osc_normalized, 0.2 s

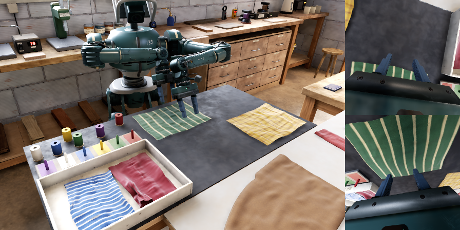R 389 87 112, 37 9 -93, -32 95 -4, 56. L 549 140 111, 46 12 -88, 32 -95 3, 56. Base. Camera 1440 -224 651, -83 26 -50, 29 96 2

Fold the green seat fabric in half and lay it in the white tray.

[-0.198, -0.011, -0.068, 0.019, 0.010, -0.013, -0.02, -0.192, -0.021, -0.069, 0.013, 0.018, -0.013, -0.02, 0.000, 0.000, 0.000]
